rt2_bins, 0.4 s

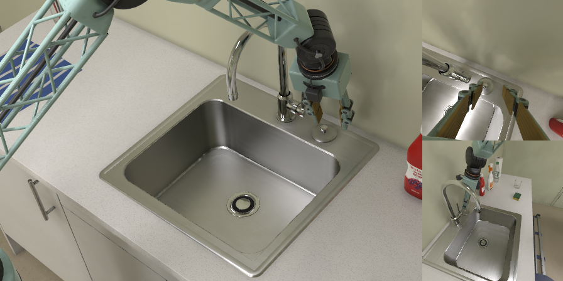R 923 -333 992, 31 7 -95, 25 -97 1, 60. Camera -157 -1094 2201, 48 54 -69, 66 -74 -12

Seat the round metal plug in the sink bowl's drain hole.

0 127 139 119 130 125 184 180
